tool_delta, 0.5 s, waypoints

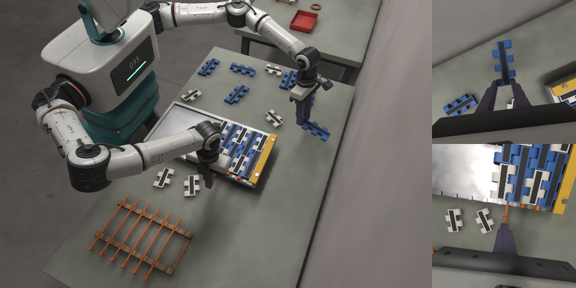R -25 909 509, 0 100 0, 91 0 -42, 0. L 327 899 783, 14 98 -12, -66 1 -75, 38. Base. Camera 1827, 0 80 59, 100 0 0

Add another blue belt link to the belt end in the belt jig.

R535500500500500500500 L435568458493500537490 B500500500
